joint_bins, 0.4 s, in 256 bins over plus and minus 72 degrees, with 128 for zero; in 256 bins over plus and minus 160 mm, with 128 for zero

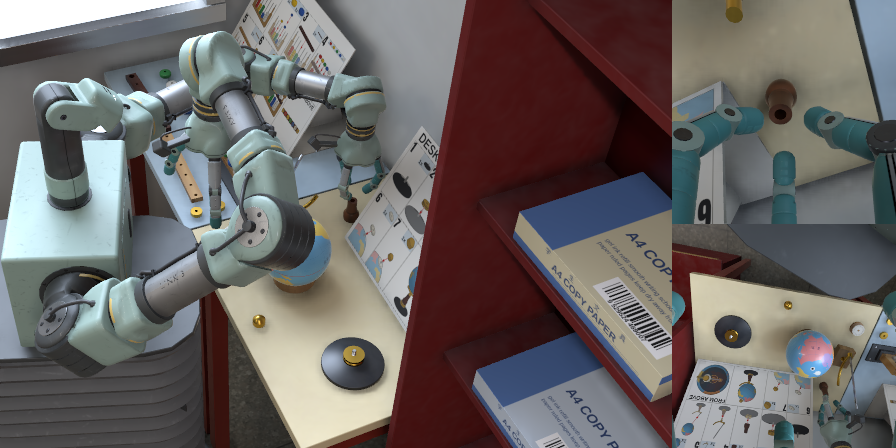R joints 129 9 -65 104 -92 132 152, 251 7 427, 0 0 -100, 0 100 0, 142, tips 0 -82 147, 71 41 147, -71 41 147. L joints 79 50 -74 85 -139 120 107, 544 354 89, 0 0 -100, -42 91 0, 34, tips 0 25 147, 21 -13 146, -22 -12 147. Torso joints 311. Base. Camera 243 -1192 1533, 12 70 -70, 99 -11 7

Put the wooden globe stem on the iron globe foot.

128 128 128 128 128 128 128 255 128 128 128 128 128 128 128 128 128 122 127 129 128 127 122 131 60 128 128 128 128 128 128 128 128 128 128 128 128 128
